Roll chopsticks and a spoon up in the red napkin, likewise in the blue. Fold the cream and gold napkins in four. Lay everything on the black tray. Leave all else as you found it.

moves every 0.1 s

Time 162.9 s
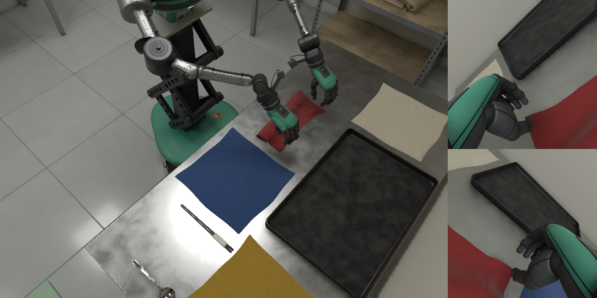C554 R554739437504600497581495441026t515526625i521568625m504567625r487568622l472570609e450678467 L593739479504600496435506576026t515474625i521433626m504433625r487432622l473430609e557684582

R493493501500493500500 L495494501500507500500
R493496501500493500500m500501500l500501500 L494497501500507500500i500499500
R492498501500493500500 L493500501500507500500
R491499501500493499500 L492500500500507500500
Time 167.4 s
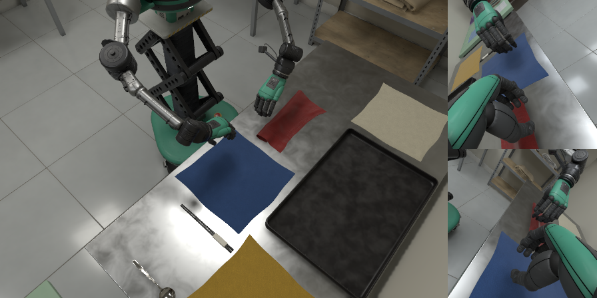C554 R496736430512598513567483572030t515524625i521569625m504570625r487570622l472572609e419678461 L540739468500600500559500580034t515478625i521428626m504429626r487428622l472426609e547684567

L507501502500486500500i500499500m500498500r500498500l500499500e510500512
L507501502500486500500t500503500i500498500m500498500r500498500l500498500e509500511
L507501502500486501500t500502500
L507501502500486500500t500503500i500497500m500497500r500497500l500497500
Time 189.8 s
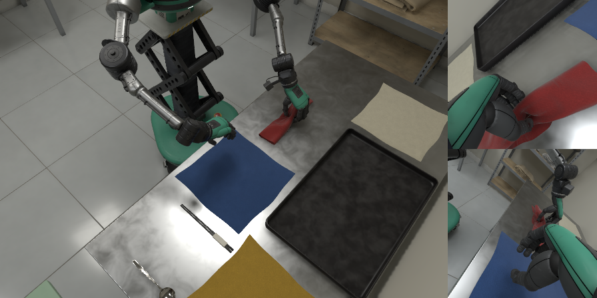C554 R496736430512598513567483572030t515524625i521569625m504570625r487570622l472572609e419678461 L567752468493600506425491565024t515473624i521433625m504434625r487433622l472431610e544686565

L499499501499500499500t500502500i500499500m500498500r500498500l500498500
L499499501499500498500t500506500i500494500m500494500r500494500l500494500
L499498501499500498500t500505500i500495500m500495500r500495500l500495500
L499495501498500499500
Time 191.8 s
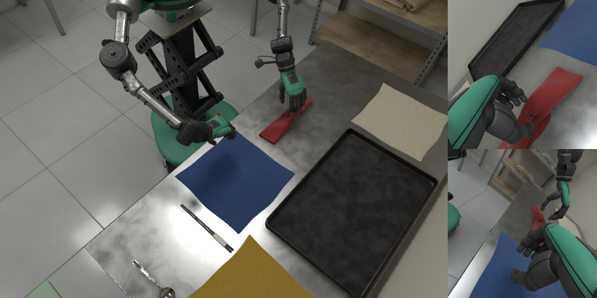C554 R496736430512598513567483572030t515524625i521569625m504570625r487570622l472572609e419678461 L561738470501600500455500589037t515479624i521428625m504427625r487426622l472424610e554684576

L494500500500510500500m501500500
L494500501500511500500m500501500
L493499500500511500500
L493499500500511500500
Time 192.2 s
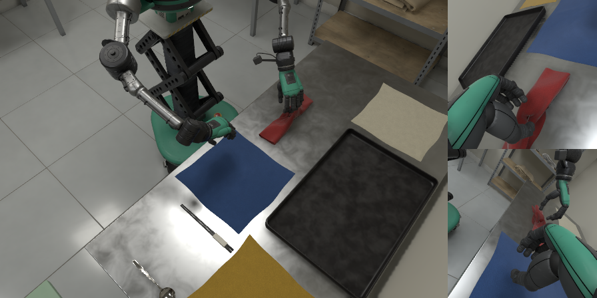C554 R496736430512598513567483572030t515524625i521569625m504570625r487570622l472572609e419678461 L558738470501600501470500595036t515479624i521428625m504428625r487427622l472424610e554684577

L492499499500512500500t500499500i500501500r500501500l500501500
L492500500500513500500i500501500
L492500500500513500500
L492500500500513500500m500501500
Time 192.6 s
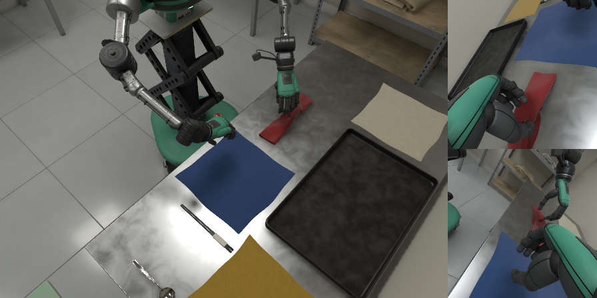C554 R496736430512598513567483572030t515524625i521569625m504570625r487570622l472572609e419678461 L555739470502600501488499599035t515478624i521429625m504428625r487428622l472425610e555684578

L491499499500513500500t500499500m500500501l500501500
L491499498500514500500m500501500
L490499498500515500500r500501500
L490499499500515501500
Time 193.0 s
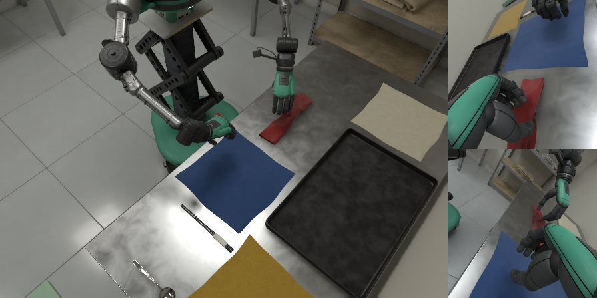C554 R496736430512598513567483572030t515524625i521569625m504570625r487570622l472572609e419678461 L551738469502600501510499599034t515477624i521429625m504429625r487428622l472426610e554684576

L490499499500515501500
L490500499499516500500
L489500499499517500500t500499500l500501500e497498493
L489500499500517500500i500501500m500501500
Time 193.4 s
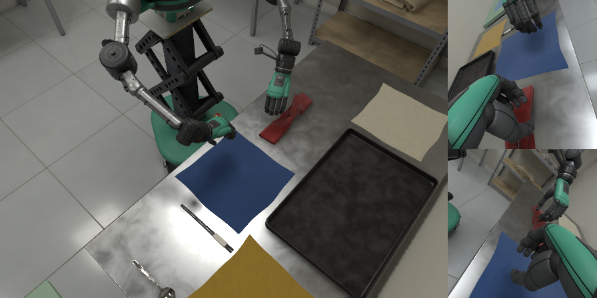C554 R496736430512598513567483572030t515524625i521569625m504570625r487570622l472572609e419678461 L546739468501600500534500594033t515477624i521429625m504429625r487429622l472427610e552684574

L489499499500517500500m500500501
L488499498500518500500m500501500
L489500498500518500500t500499500r500501500
L488499498499518501500
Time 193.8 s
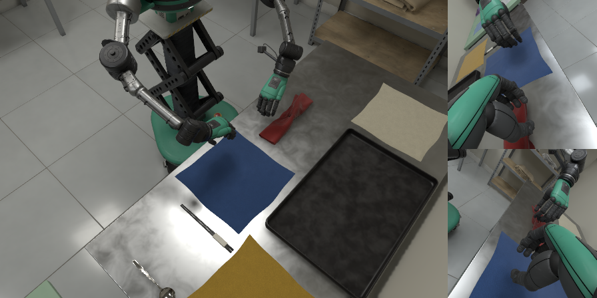C554 R496736430512598513567483572030t515524625i521569625m504570625r487570622l472572609e419678461 L541739467501600500557500582031t515476624i521430625m504430625r487429622l472427610e549683569

L489499499499518501500
L493500500500511500500
hold
hold
L500500500500500500500
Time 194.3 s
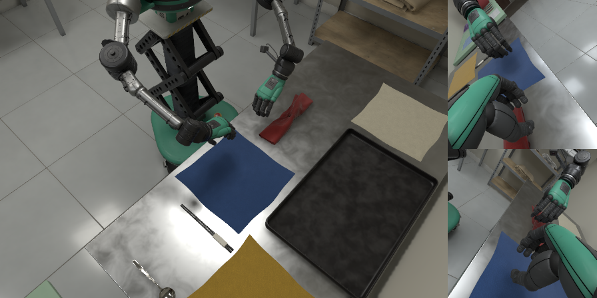C554 R496736430512598513567483572030t515524625i521569625m504570625r487570622l472572609e419678461 L539738467500600500568500574031t515476624i521430625m504430625r487430622l472427610e546683565

hold
hold
hold
B502496500
B504489500
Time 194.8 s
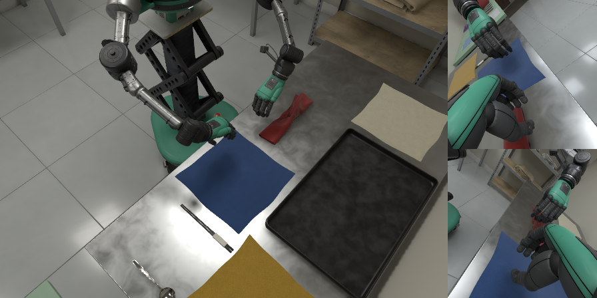C554 R496736430512598513567483572030t515524625i521569625m504570625r487570622l472572609e419678460 L539738467500600499568500573031t515476624i521430625m504430625r487430622l472427610e545683564

L500500499 B508481500
B511474500
B514467500
B517460500
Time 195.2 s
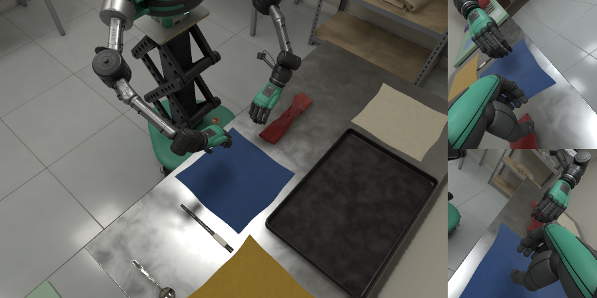C554 R492736419512599513567483572030t515524625i521569625m504570625r487570622l472572609e415678449 L535738456500600499568501573031t515476624i521430625m504430625r487430622l472427610e541683553

B519454500
B521449499
B523444499
B525440500
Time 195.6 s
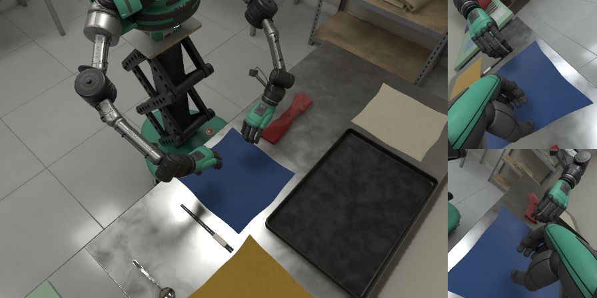C554 R483736397512599513567483572030t515524625i521569625m504570625r487570622l472572609e406678427 L526738434500600499568501573031t515476624i521430625m504430625r487430622l472427610e533683531

B526438500
B527436500
B528435500
B527435500
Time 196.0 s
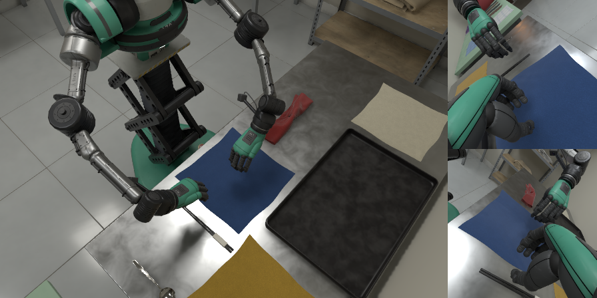C554 R473736368512598513567483572030t515524625i521569625m504570625r487570622l472572609e396678399 L516738405500600499568500573031t515476624i521430625m504430625r487430622l472427610e523683503

B527436499
B526437499
B525440500
B523444500
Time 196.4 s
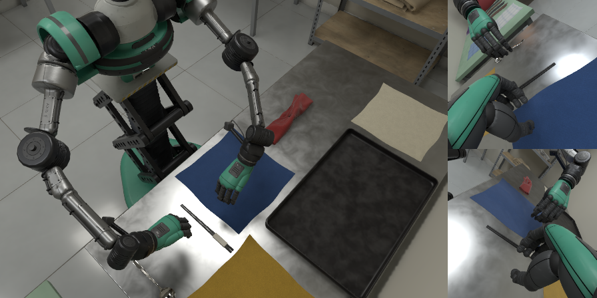C554 R463736340512598513567482572030t515524625i521569625m504570625r487570622l472572609e386678371 L506739377500600500568500573031t515476624i521430625m504430625r487430622l472427610e513683475

B522448500
B519454500
B517460500
B514466499
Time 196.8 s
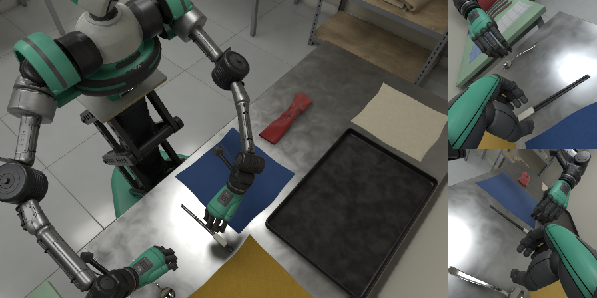C554 R455736319512598513567482572030t515524625i521569625m504570625r487570622l472572609e378678350 L498739356500600500568500573031t515476624i521430625m504430625r487430622l472427610e505683454

B511473499
B508480500
B505488500
hold
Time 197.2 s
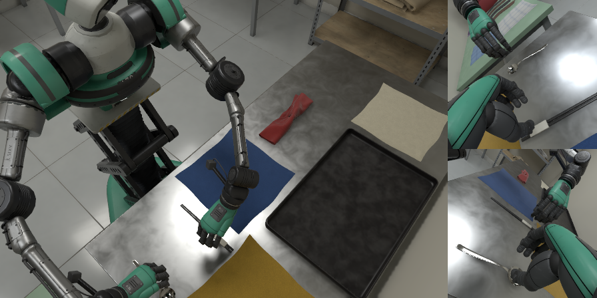C554 R451736310512598513567482572030t515524625i521569625m504570625r487570622l472572609e375678341 L494739347500600500568500573031t515476624i521430625m504430625r487430622l472427610e502683445

hold
hold
Rt500498500i499503501m500499499
Rt500490501i498512502m500489492r501494497l501498499
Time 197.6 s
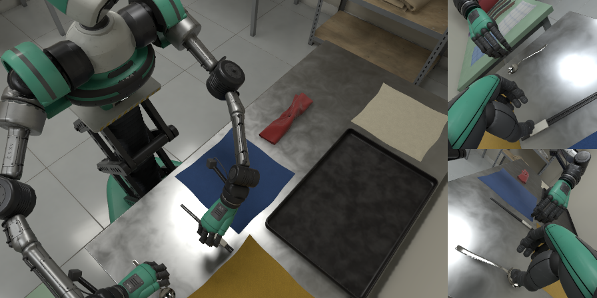C554 R452736311512598513567483572031t515524625i521570625m504569625r487570622l472572609e375678341 L495738348500600499568500573031t515476624i521430625m504430625r487430622l472427610e502683445

Rt500477501i496524501m501476475r501480484l504484494
Rt500470499i495529498m502477462r502471464l507469478
Rt501474497i496523496m501489463r502480456l506471461
Rm501497479r502492467l502487462
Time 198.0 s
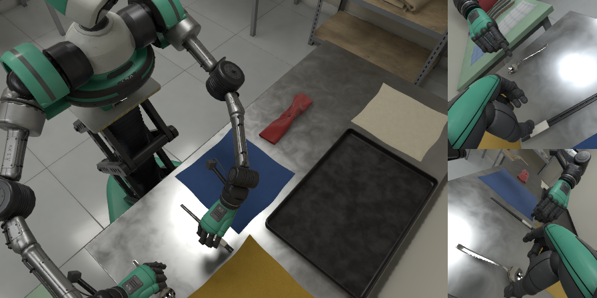C554 R451736310512598513567483572064t515494624i516602625m506544585r489540585l479540585e375678341 L494738347500600500568500573031t515476624i521430625m504430625r487430622l472427610e502683445

Rm501498491r501500482l500498475
Rm500499495r500500493l500500492
Rr500500496l500500496
Rm500501498
